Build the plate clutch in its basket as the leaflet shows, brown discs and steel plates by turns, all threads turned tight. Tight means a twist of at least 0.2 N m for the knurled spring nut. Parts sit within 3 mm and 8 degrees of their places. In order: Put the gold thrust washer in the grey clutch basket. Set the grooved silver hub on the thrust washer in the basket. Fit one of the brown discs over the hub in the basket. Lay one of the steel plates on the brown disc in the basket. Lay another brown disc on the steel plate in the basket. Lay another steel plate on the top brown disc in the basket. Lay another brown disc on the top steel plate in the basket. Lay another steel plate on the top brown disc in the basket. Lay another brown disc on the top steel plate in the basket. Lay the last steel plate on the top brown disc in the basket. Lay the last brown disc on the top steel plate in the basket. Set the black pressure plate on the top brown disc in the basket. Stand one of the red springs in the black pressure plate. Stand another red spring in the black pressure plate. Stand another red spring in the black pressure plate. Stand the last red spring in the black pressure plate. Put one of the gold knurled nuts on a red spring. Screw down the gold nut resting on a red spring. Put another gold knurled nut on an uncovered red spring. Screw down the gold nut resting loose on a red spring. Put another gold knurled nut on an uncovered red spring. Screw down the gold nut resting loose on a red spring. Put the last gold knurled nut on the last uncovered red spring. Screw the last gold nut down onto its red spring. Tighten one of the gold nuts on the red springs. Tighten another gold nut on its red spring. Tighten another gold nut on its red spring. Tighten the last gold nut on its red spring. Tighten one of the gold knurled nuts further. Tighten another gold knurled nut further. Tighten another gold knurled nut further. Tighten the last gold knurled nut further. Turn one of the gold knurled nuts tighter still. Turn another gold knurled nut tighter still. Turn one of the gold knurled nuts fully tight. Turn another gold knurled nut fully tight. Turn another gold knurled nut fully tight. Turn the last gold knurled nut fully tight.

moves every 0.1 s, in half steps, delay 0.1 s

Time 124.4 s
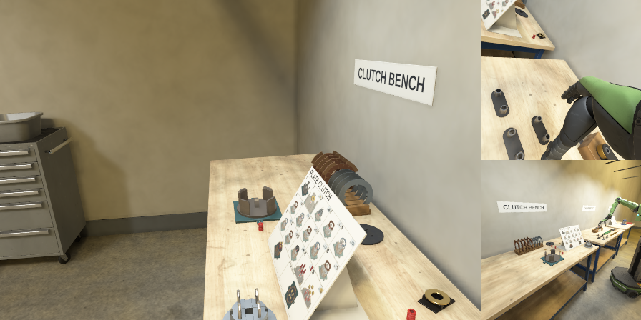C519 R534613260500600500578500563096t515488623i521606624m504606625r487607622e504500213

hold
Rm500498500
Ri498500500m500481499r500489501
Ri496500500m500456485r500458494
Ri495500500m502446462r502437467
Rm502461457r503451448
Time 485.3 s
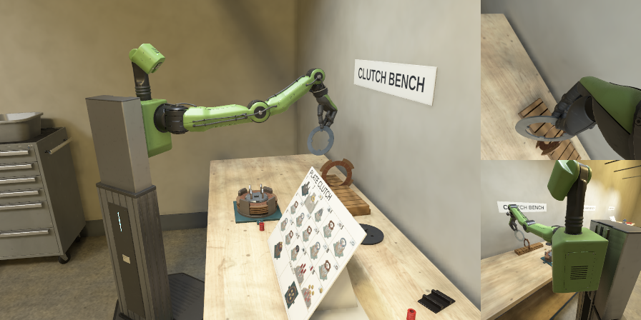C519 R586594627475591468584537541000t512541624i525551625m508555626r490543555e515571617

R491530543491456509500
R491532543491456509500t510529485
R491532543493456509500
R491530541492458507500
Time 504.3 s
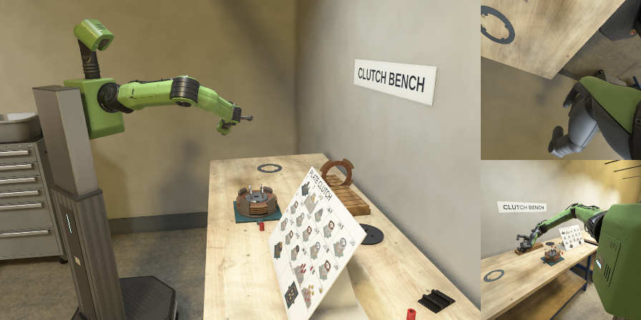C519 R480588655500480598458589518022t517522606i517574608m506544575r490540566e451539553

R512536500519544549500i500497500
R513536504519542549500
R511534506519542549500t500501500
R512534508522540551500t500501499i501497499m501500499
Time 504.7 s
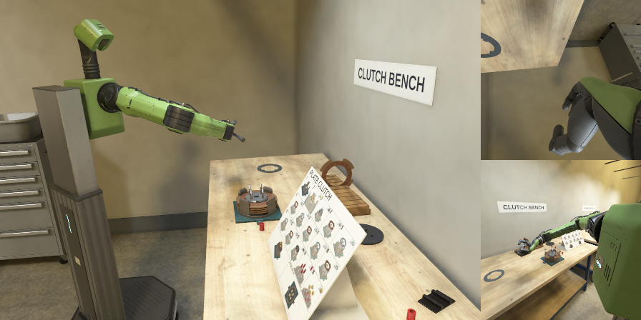C519 R484596655538473588440565546019t517523607i517570608m506544575r490540566e444561544

R514532510524540550500t500499500i500499500
R516532511524540550500t500501500
R519530513522538551500
R521530514524538550500t500501500i500501500m500500501
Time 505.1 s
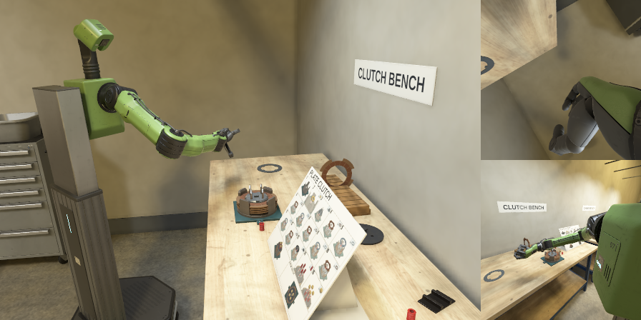C519 R489603656571480568439532573018t517524606i517569608m507544574r490540566e435583544

R521530516524536550500
R523532516524536552500
R526534518524536552500
R528536519524538552500
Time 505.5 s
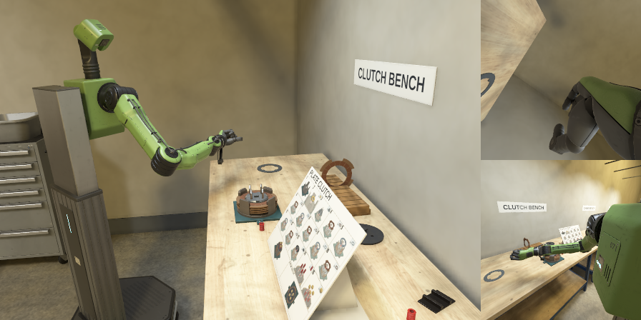C519 R494610658590501544456497590018t517524606i517570607m507544575r490540566e427601551

R531538523522538553500
R531540525522538553500
R533542524520536553500
R533544526518536554500
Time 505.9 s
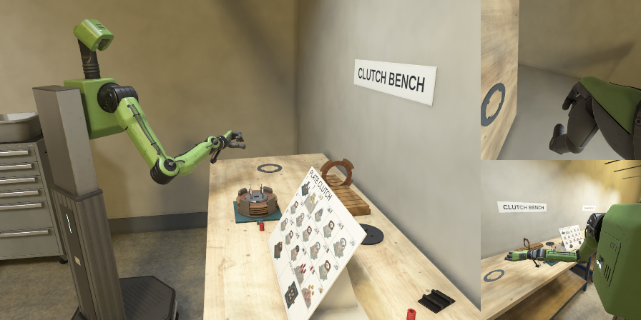C519 R501620662593531521488470595018t517524606i517570607m507544575r490540566e421615565

R534546530518536554500
R535548534518536554500
R536548538517536556500
R534548540515536556500
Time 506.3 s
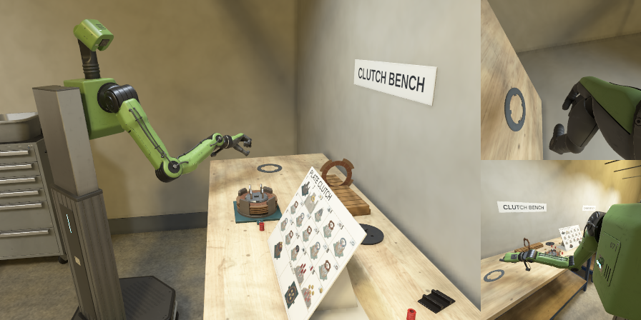C519 R508631667577563505527461588018t517524606i517570607m507544575r490540566e421621584

R534546540515536556500
R534546540514538554500
R532544543512538555500
R531542543512540553500
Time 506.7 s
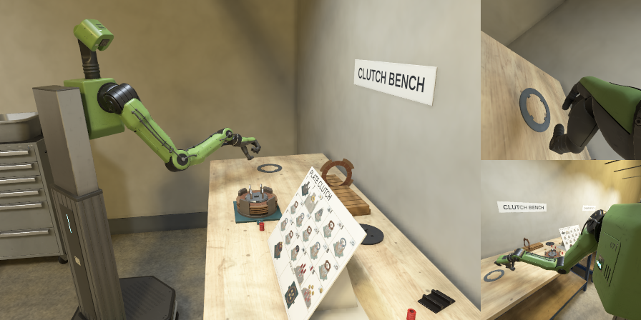C519 R514642676546589496563471572018t517524606i517570607m507544575r490540566e426619605

R528540540514540550500
R525540534515542546500
R519540527514538540500
R512534518509528529500
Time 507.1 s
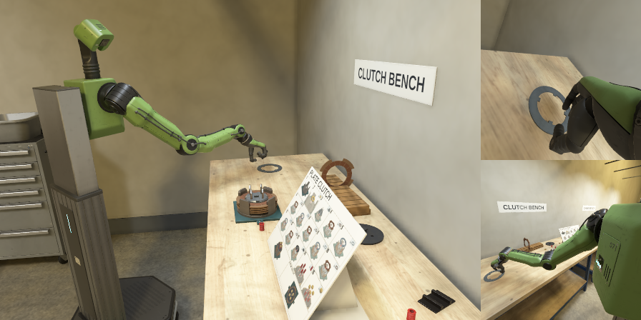C519 R518651684510599497588492547018t517524606i517570607m507544575r490540566e435607624

R506526509507516515500
R502514502503508506500
hold
hold
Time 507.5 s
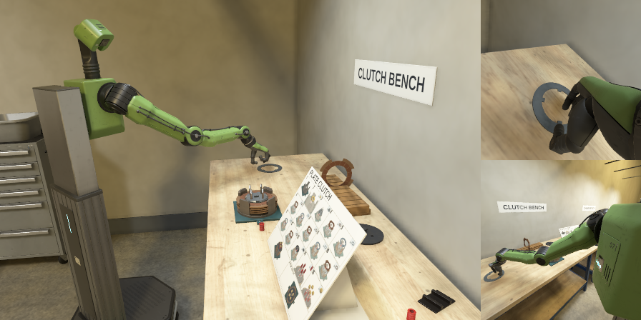C519 R519656686499600501593500537018t517524606i517570607m507544575r490540566e439598631

hold
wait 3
R500502498
hold
R500500500
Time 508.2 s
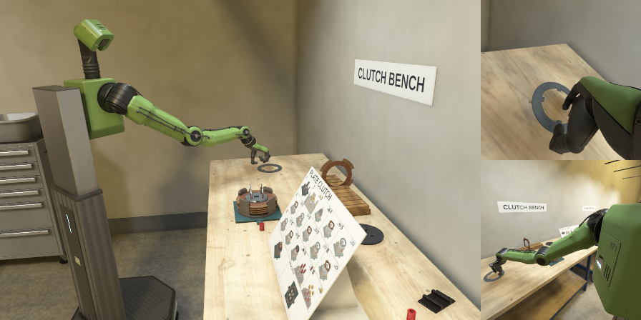C519 R519656686500600501593500537018t517524606i517570607m507544575r490540566e439598631

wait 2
R500506500
R498514500
R498520500
R498520500500498500500
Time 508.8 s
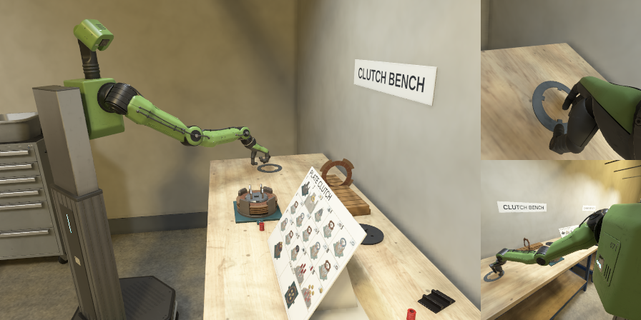C519 R519657686500600501593500537018t517524606i517570607m507544575r490540566e439598631

R498520500
R496520499
R496518499
R496518499
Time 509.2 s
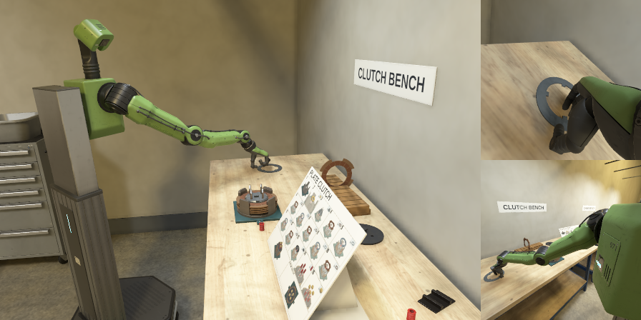C519 R518662686499600501593500538018t517524606i517570607m507544575r490540566e439598632

R498512500
R500506500500500500500
hold
hold
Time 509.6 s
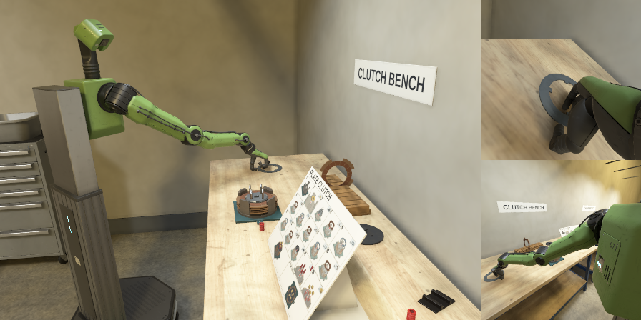C519 R518665685499600501592500538018t517524606i517570607m507544575r490540566e439598632

hold
R500502500
hold
R500504500
hold
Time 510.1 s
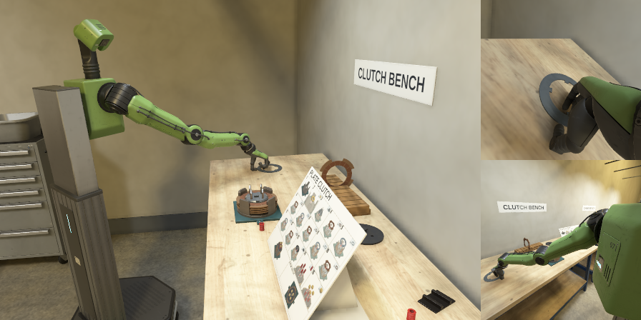C519 R518665685499600501592500538018t517524606i517570607m507544575r490540566e439597632

R498504500
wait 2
Rt500501500i500499500
R500504498t501505500i501495500
hold
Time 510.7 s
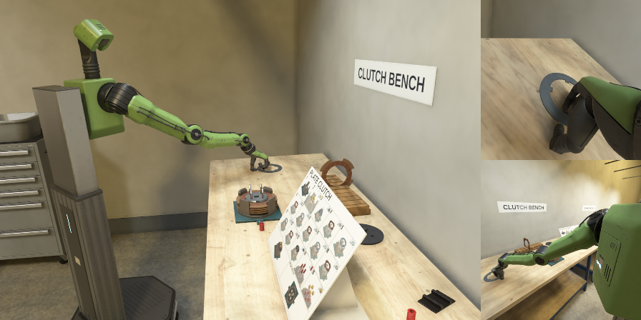C519 R518665685499600501592500538017t517525606i517570607m507544575r490540566e439597633

Ri500496500
R500504500i500496500
Ri500496500
Rt500502500i500501500
Rt500503500
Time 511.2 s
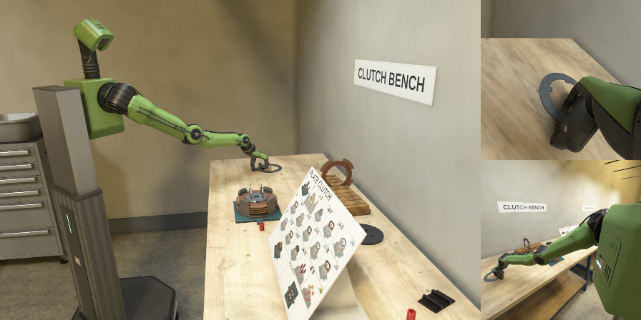C519 R518666685499600501592500538009t518530606i518563607m507544575r490540566e439597633

Rt500504500
Ri500501501
Rt500503501
Rt500500501
Rt500500499i500498499m500500499r500500499
Rt500501499i500497499m500500497r500500497
hold
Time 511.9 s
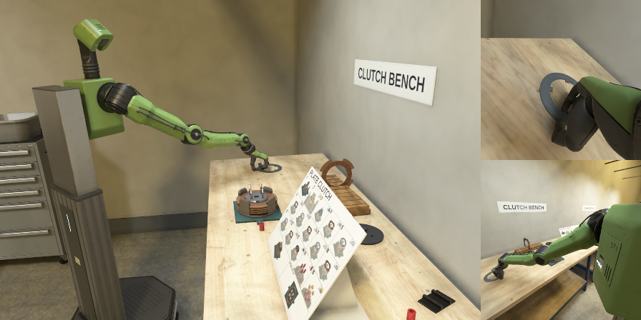C519 R518666685499600501592500538006t518533606i518565607m507544574r490540566e439597633

Rt500503499i500497500m500500497r500500497
Rm500500497r500500497
Rm500500497
Rm500500497r500500497
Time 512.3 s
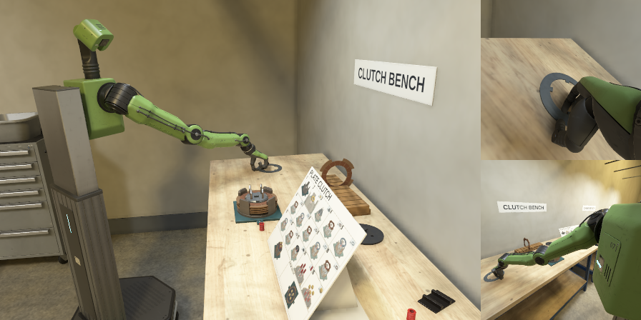C519 R518666685499600501592500538006t517533606i518563607m507544570r490540562e439597633

Rm500500497
R500502498
R497502496m500500497r500501499
R495502495
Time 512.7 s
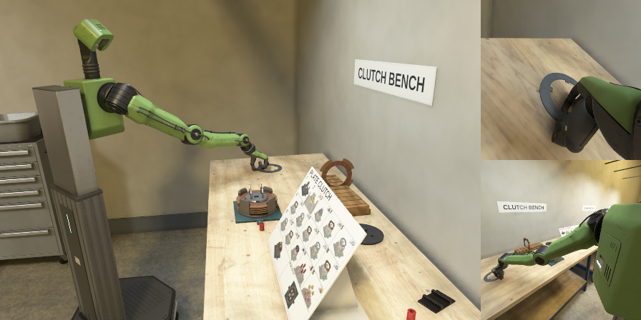C519 R518666685499600501592500538006t517533606i518563607m507544567r490540559e439597633

R493500495
R492500491m500501499r500501499
R490502488
R485502483498502500500t501503499i501497499r500501499
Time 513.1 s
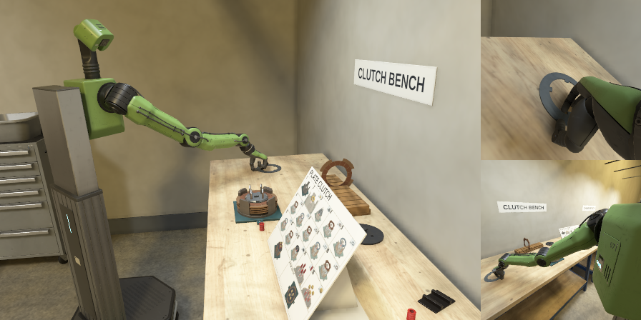C519 R517665684500600501593500538006t517533606i518563607m507544564r490541558e437600630

R477500478498502500500
R470502471500504500500
R463502466500504500500
R458500461500506500500
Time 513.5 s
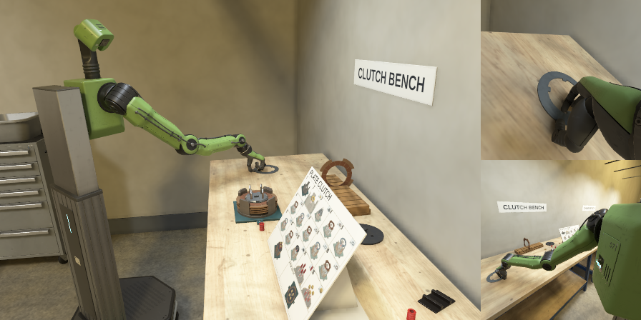C519 R512665680500600500593500536006t518533606i518564607m507545564r490542557e433608624

R455500458500506500500
R453502456500506500500
R453502456500506500500
R453502456500506502500i500496498
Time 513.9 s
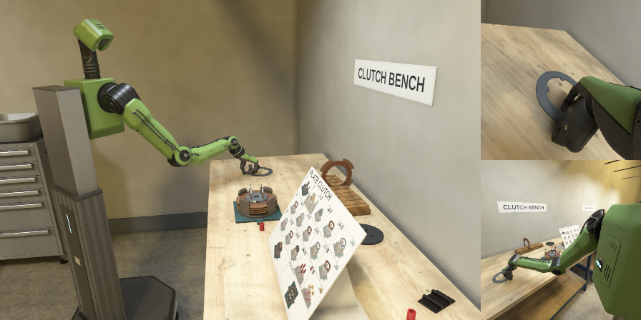C519 R503665671501600500595499532006t518533606i518564608m507545564r490542557e426618612

R453502456498506502500
R455502456498506502500
R455502456500506500500
R453502456500506500500
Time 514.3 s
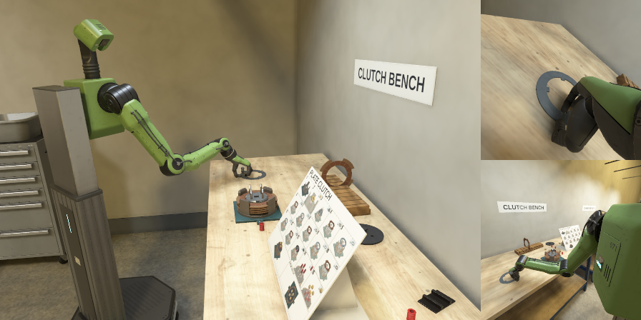C519 R494665662500600500596500528006t518533606i518564607m507545564r490542557e420623601

R453502456500506500500
R455502456
R455502456500504500500
R455502456500504502500
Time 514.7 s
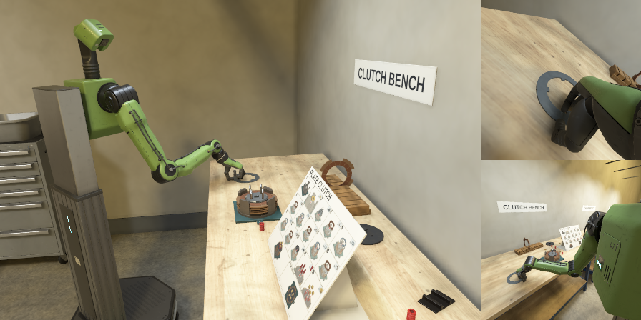C519 R484665652501600500597499524006t518533606i518564607m507545564r490542557e414625589

R455502456498504502500
R455502456498504502500
R455502456500504500500
R455502454
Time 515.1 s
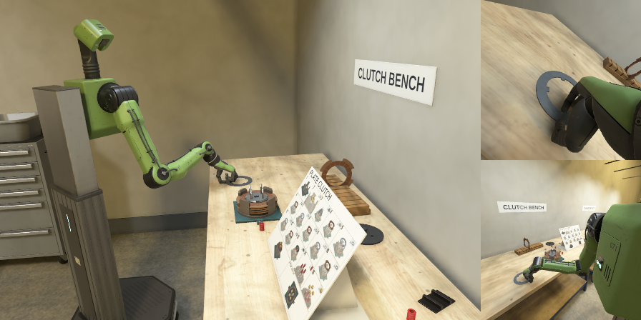C519 R475665643500600500598500521006t518533606i518564607m507545564r490542557e409626577

R455502454500502500500
R455502456
R457502457
R460502459
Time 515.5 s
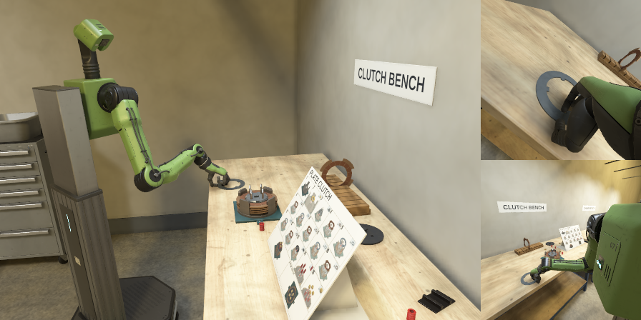C519 R466665633500600500598500520006t518533606i518564607m507545564r490542557e404623564

R464502462
R469502467500498500500
R474502470500496500500
R476502472500496500500
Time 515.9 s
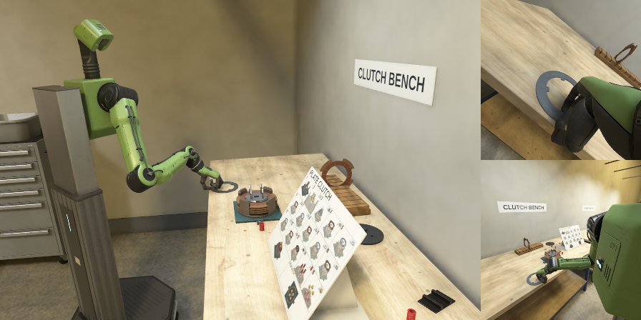C519 R458665625500600500598500521006t518533606i518564607m507545564r490542557e401618553

R476502472498496500500
R476502472498494500500
R476502472500492500500
R478502472500492500500
